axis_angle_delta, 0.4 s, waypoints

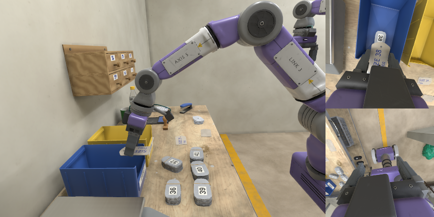R 427 44 1215, 0 0 -100, 0 -100 0, 94. L 50 730 1033, 0 34 -94, 100 0 0, 53. Camera -478 563 1320, 95 11 -29, 9 -99 -7

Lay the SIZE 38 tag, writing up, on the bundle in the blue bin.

right position: 0.0 0.0 0.0
left position: 0.1 4.5 -5.2; gripper: 4.9
